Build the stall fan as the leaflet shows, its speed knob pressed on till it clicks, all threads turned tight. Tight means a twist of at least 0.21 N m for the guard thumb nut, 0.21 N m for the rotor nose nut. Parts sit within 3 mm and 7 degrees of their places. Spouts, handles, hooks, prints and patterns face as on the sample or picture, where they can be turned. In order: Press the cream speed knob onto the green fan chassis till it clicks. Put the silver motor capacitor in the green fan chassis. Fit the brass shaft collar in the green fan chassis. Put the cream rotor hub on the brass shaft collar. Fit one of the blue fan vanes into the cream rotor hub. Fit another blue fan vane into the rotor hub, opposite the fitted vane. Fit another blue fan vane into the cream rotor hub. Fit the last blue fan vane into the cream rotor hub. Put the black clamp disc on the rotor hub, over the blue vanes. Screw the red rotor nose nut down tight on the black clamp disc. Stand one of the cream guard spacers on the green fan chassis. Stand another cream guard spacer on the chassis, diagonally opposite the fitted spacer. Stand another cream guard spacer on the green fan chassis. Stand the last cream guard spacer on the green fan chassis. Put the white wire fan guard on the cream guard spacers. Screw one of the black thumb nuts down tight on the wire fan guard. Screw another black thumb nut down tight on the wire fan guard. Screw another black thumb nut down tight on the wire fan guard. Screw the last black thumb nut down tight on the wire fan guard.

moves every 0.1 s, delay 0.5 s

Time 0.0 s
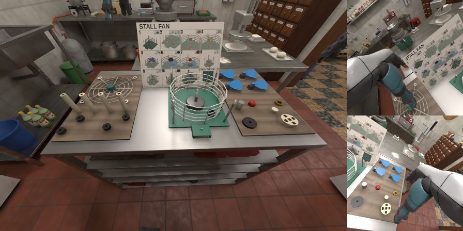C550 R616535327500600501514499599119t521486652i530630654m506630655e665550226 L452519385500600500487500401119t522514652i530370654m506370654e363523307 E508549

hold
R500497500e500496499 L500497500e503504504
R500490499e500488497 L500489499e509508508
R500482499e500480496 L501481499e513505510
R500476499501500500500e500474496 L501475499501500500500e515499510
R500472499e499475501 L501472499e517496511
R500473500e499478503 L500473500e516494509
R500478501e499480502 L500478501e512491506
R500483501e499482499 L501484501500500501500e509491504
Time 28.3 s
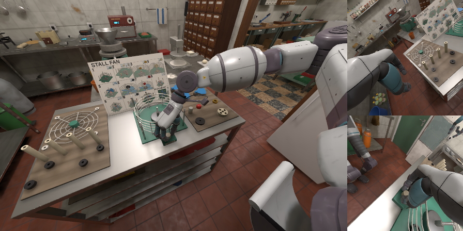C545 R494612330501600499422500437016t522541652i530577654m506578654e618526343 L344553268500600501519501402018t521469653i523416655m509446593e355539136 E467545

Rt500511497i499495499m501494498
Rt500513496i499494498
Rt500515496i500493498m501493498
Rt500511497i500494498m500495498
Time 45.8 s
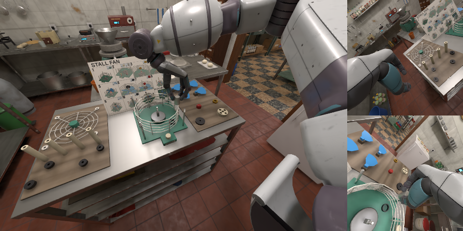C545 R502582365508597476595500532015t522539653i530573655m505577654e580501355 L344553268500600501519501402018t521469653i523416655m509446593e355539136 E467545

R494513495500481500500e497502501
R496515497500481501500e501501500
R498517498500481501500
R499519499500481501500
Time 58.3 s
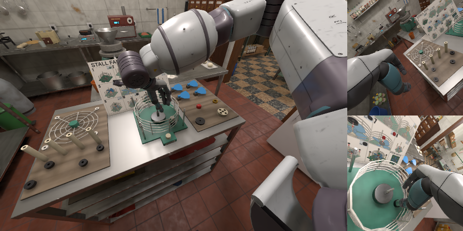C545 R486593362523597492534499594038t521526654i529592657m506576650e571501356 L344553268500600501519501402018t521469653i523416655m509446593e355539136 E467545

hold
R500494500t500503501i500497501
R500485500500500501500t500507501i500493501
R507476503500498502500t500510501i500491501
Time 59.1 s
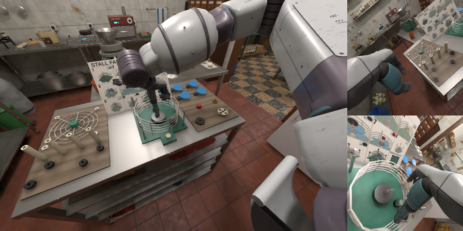C545 R486592362523597492534499594082t522488652i522626654m508555593e571501356 L344553268500600501519501402018t521469653i523416655m509446593e355539136 E467545

R548514523501497503500t500510499i500489493e564539484
R548514524501497503500t501510493i502490488e562539479
R548513523501497503500t502512485i503491484e561540474
R548512522501497503500t502510483i501497492
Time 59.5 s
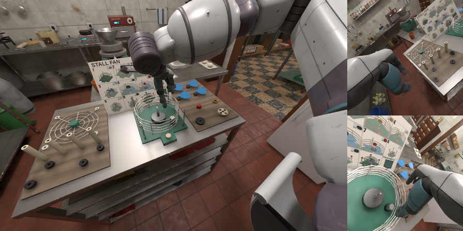C545 R496583367518598495530500595062t521501653i521613655m508555593e585499353 L344553268501600501519501402018t521469653i523416655m509446593e355539136 E467545

R549513523501497503500t501504490i501496493
R548513524501497503500t501504493i499500500
R548514523501497503500t501502497i501498497
R548513523501496503500t501501498
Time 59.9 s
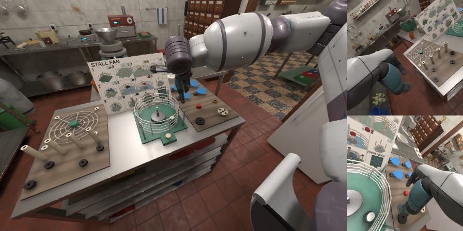C545 R516588376514599496525500597040t522516649i523597645m508555593e612513345 L344553268500600501519501402018t521469653i523416655m509446593e355539135 E467545

R548513523502496504500
R548513523502497504500
R548513523501497503500t499500500
R546513523501497503500
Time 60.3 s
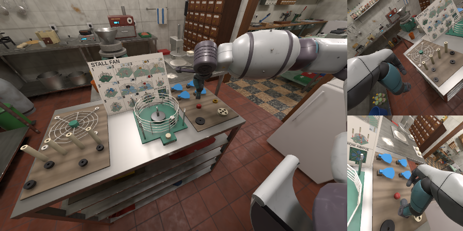C545 R536593386510599498520500598029t524524634i524593638m508555593e634527331 L344553268500600501519501402018t521469653i523416655m509446593e355539136 E467545

R542513521501497503500
R533515516501498503500
R521516510501498503500
R510515505
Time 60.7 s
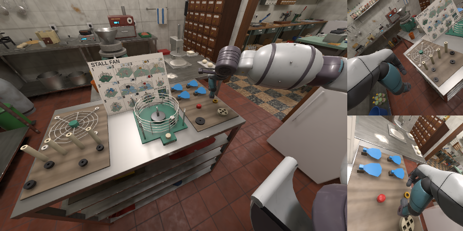C545 R556599396505600499515500599028t525524633i525592635m508555593e649538315 L344553268500600501519501402018t521469653i523416655m509446593e355539136 E467545

R504512502
R501508500
R500505500500499500500
R500503500
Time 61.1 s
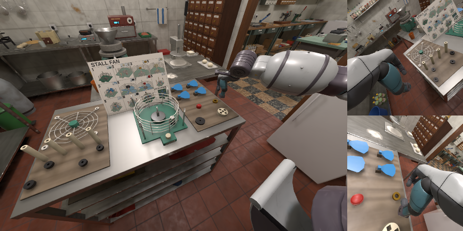C545 R571605404501600500511500599028t524525633i525592635m508555593e656544303 L344553268500600501519501402018t521469653i523416655m509446593e355539136 E467545

hold
hold
hold
hold
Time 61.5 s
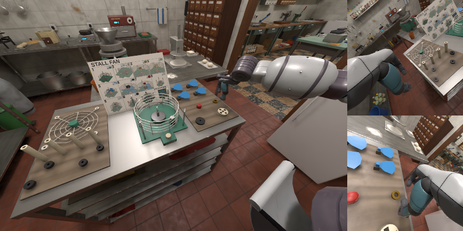C545 R573609405500600500510500600028t524525633i525592635m508555593e658544301 L344553268500600501519501402018t521469653i523416655m509446593e355539136 E467545

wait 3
R495507501
R491514501
R489519501
R491521501
R495519501
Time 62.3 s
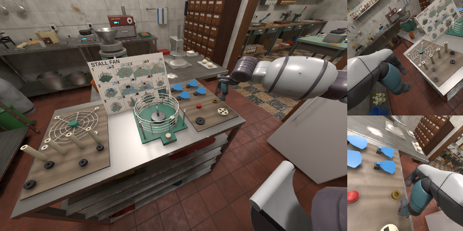C545 R573610405500600500509500600028t524525633i525592635m508555593e658544301 L344553268500600501519501402018t521469653i523416655m509446593e355539136 E467545

R499515500
R500509499
R499506500
R499504500
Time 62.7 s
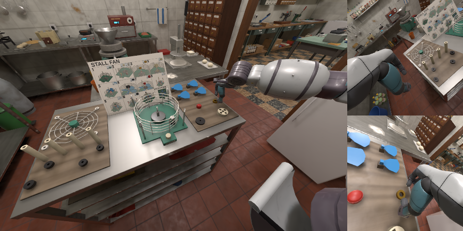C545 R570616405500600500509500600028t524525633i525592635m508555593e656543304 L344553268500600501519501402018t521469653i523416655m509446593e355539136 E467545

R500503500
hold
hold
Rt500502500i500498500
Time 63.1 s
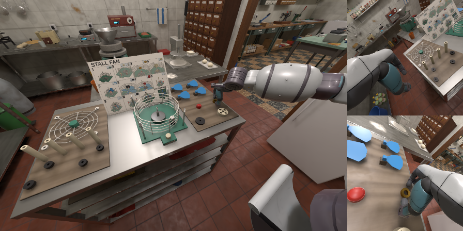C545 R569621405500600500509500600028t524525633i525592635m508555593e655542306 L344553268500600501519501402018t521469653i523416655m509446593e355539136 E467545

Rt500505500i500495500
Rt500505500
Rt500504500i500495500
Rt500503500i500495500
hold
Rt500502500i500495501
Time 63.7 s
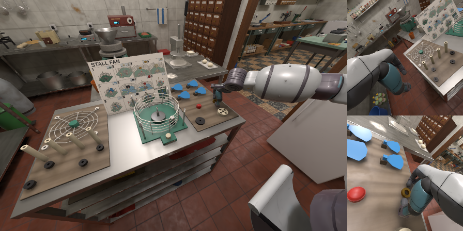C545 R569622405499600500509500600028t524525633i525592635m508555593e655542307 L344553268500600501519501402018t521469653i523416655m509446593e355539136 E467545

Rt500502500i500496501
Rt500502500i501495500
Rt500498500i501495500
Rt500500499i500498499
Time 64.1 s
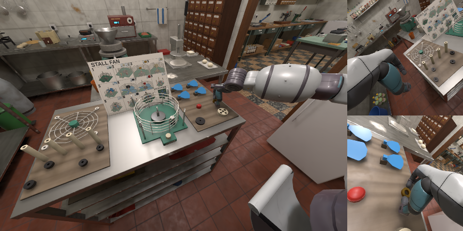C545 R569622405500600500509500600020t524530633i525586635m508555593e655542307 L344553268500600501519501402018t521469653i523416655m509446593e355539136 E467545

Rt500504498i500496498m500499496
Rt501507498i501495498
Ri501495498m500500496
Rt501507498i501493498m500500496
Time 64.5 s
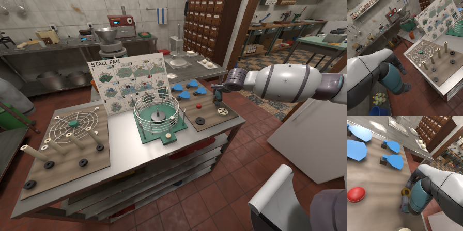C545 R569622405500600500509500600016t524532634i526582636m508555593e655542307 L344553268500600501519501402018t521469653i523416655m509446593e355539136 E467545

Rm500500496
Rm500500496
R500499500m501500496
R500491500
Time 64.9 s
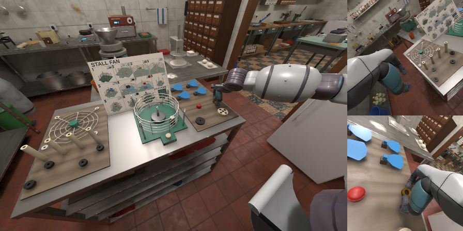C545 R569622405500600500509500600014t524533633i526581635m508554589e655542307 L344553268500600501519501402018t521469653i523416655m509446593e355539136 E467545

R497483499m500500496
R485478494
R471479487
R459480483m500502498
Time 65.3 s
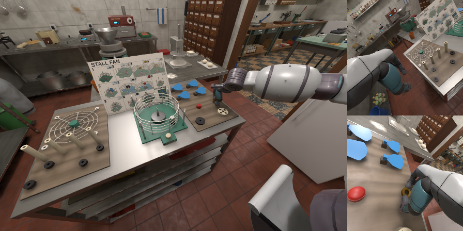C545 R569622405500600500509500600013t524534633i526581635m508554584e655542307 L344553268500600501519501402018t521469653i523416655m509446593e355539136 E467545

R455481481
R454481481
R454481481e479487528
R454481480e476483529 Le500496498
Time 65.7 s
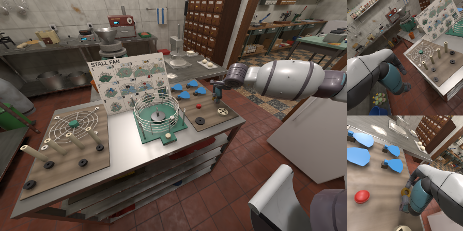C545 R565615403499600500509500600013t524534633i526581635m509554580e655542307 L344553268500600501519501402018t521469653i523416655m509446593e355539136 E467545

R454481480e474481529 Le500498499
R454482481e471480529
R454482481
R454481481
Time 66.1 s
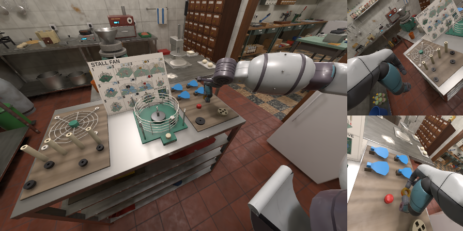C545 R546607395500600500509500600014t524534633i526581635m509556578e649539316 L344553268500600501519501402018t521469653i523416655m509446593e355540136 E467545

R454481480
R454481480e459478528
R454481480e457476526
R454481480e456477524
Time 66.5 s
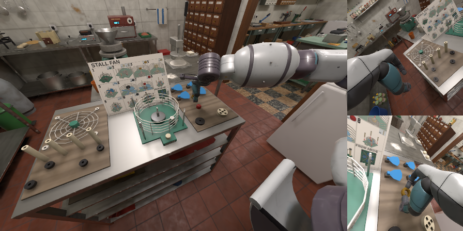C545 R527600387499600500509500600014t524534633i526581635m509556578e638532328 L344554268500600501519500402018t521469653i523416655m509446593e355539136 E467545

R454482480e455479522
R453484480e452481521
R454491481e451484519
R462507484e456490515
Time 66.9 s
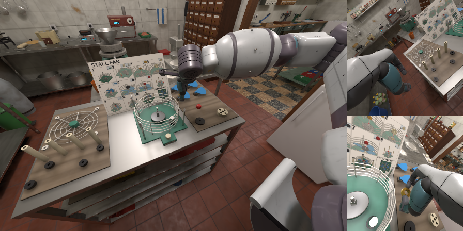C545 R507592379500600500509500600014t524534633i526581635m509556578e622524340 L344553268500600501519500402018t521469653i523416655m509446593e355540136 E467545

R472522488
R485525493
R494521497
R499515499
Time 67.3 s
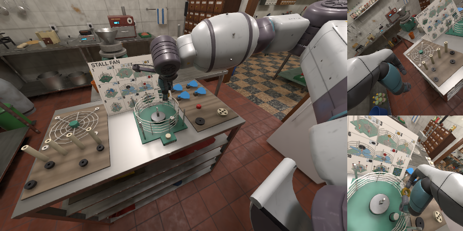C545 R488585370500600500509500600014t524534633i526581635m509556578e602515350 L344554268500600501519500402018t521469653i523416655m509446593e355540136 E467545

R500510500500500501500
R500505500
R500503500
hold
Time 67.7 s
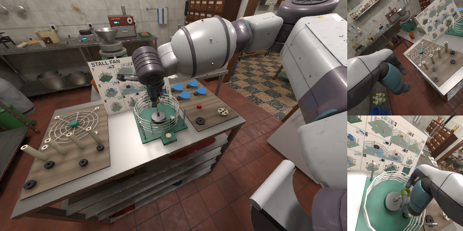C545 R478592366500600500509500600014t524534633i526581635m509556578e587513356 L344553268500600501519501402018t521469653i523416655m509446593e355540136 E467545

hold
R500500500
hold
hold
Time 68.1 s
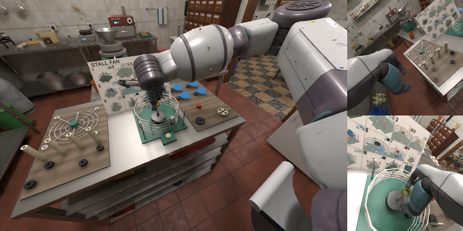C545 R478596365499600500509500600014t524534633i526581635m509556578e586515356 L344553268500600501519501402018t521469653i523416655m509446593e355540136 E467545

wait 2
R501503500
R501508500
R501516500
R500523500
R500524500e496509503
R500521500e494505502
R500514500e495504501
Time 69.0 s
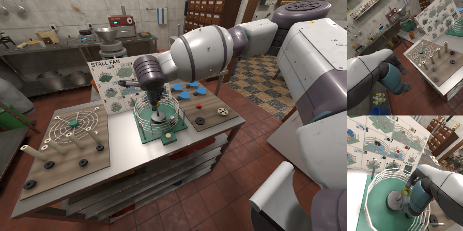C545 R478597366499600500509500600014t524534633i526581635m509556578e586516357 L344553268500600501519501402018t521469653i523416655m509446593e355540136 E467545

R501511499 Le499500501
R500504500
R500503501
hold
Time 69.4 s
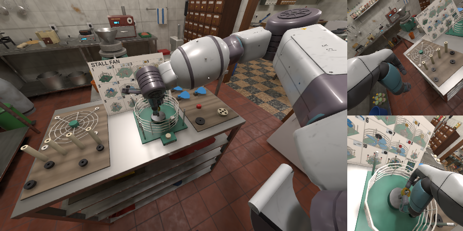C545 R478606365500600499509501600014t524534633i526581635m509556578e585520358 L344554268500600501519501402018t521469653i523416655m509446593e355540136 E467545

hold
hold
R500503500
R500507500
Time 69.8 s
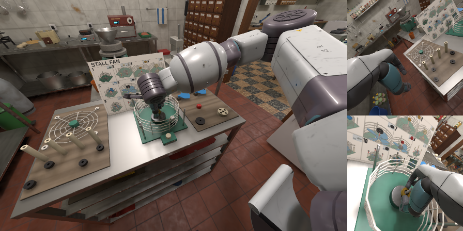C545 R478610365499600500509500600014t524534633i526581635m509556578e584520358 L344553268500600501519501402018t521469653i523416655m509446593e355539136 E467545

R500509501
R500509501
R500507500
R500506501
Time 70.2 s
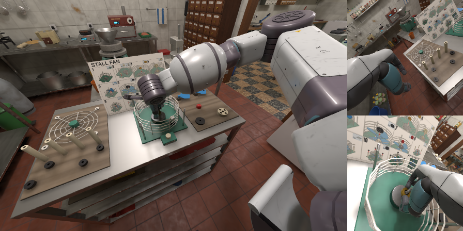C545 R478611365499600500509500600014t524534633i526581635m509556578e584521358 L344553268500600501519501402018t521469653i523416655m509446593e355539136 E467545

R500504501
R500503500
hold
hold
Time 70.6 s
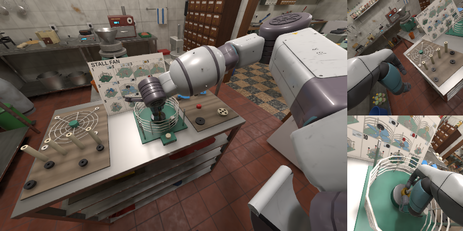C545 R478614365499600500509501600014t524534633i526581635m509556578e583522359 L344553268500600501519501402018t521469653i523416655m509446593e355539136 E467545

hold
Rt501503499i501497499
R500501501t500500499i500499500
Rt500499500i500501500
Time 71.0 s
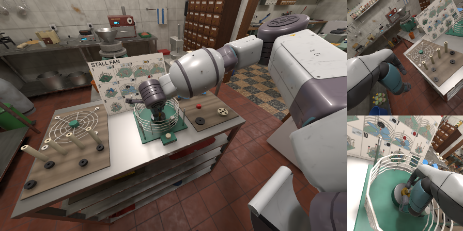C545 R478615365499600500509500600014t524534633i526581635m509556578e583523359 L344553268500600501519501402018t521469653i523416655m509446593e355539136 E467545

Rt500499500
Rt500499500i500501500
Rt500498500i500501500
Rt500495500i499506500m500500501
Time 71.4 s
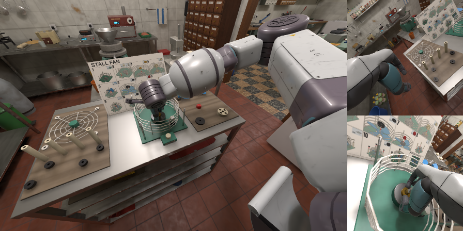C545 R478615365499600500509500600014t524534633i526581635m509556578e583523359 L344553268500600501519501402018t521469653i523416655m509446593e355539136 E467545

Rt500492500i498509500m500499506
Rt500495500i498510500m500498509
Rt500499500m500498509
Ri499505501m500500507
Ri499502501m500500505
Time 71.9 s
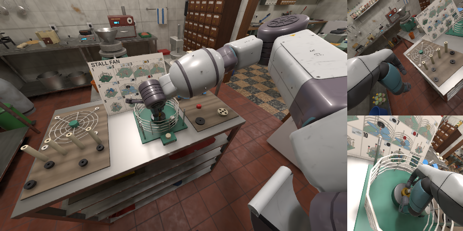C545 R478615365499600500509500600018t524531633i526582635m509556578e583523359 L344553268500600501519501402018t521469653i523416655m509446593e355539136 E467545

Rt500501500m500500504
Ri500500501
hold
R500496500i500499501
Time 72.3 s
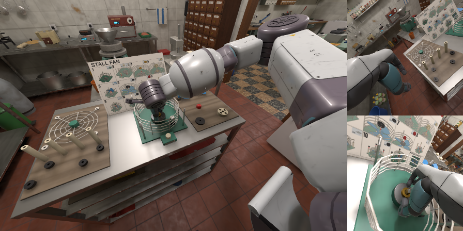C545 R478616365499600500509500600027t524526633i525592634m509554588e583523359 L344553268500600501519501402018t521469653i523416655m509446593e355539136 E467545

R500487500i500499501
R500476500i500498500
R500467500i500498500
R500465499
R500472500
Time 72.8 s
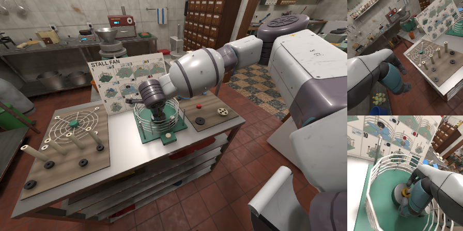C545 R478615366499600500509500600026t524527633i524592635m509554593e583523359 L344553268500600501519501402018t521469653i523416655m509446593e355539136 E467545

R500480500
R500488500
R500492501e501494499
R500495501e499494499 Le500501500
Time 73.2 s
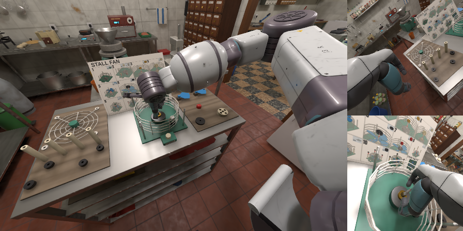C545 R478606365499600500509500600025t524527633i525591635m509554593e585520358 L344553268500600501519501402018t521469653i523416655m509446593e355539135 E467545

R500497500
hold
hold
R500500500
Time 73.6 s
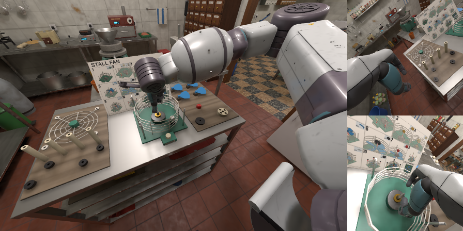C545 R478597365499600500509500600025t524527633i525590636m509554593e587516357 L344553268500600501519501402018t521469653i523416655m509446593e355539135 E467545

hold
Rt500499502i500501502
Rt500493510i498509511
Rt501479519i497524518
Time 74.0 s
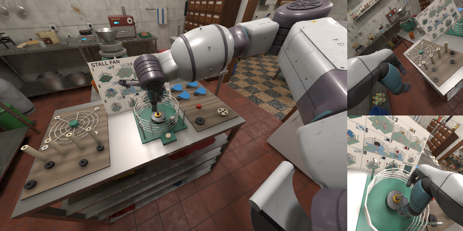C545 R478596365499600500509500600024t524527633i525590636m509554593e587515356 L344553268500600501519501402018t521469653i523416655m509446593e355539136 E467545

Rt501468517i498531514
Rt500468507i499524505
Rt496480500
Ri500506499
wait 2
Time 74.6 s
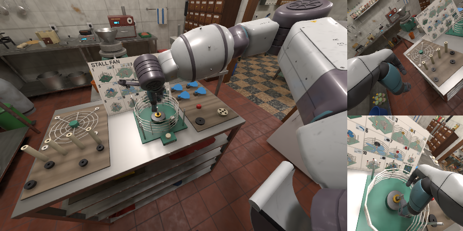C545 R478596365499600500509500600039t525518645i522602648m509554593e587515356 L344553268500600501519501402018t521469653i523416655m509446593e355539136 E467545

R500490500500499500500t500505501i500499500
R501479500500498500500t500509501i500496501
R504467500500496500500t500511501i500494501
R510460501500494500500t500511500i500491501
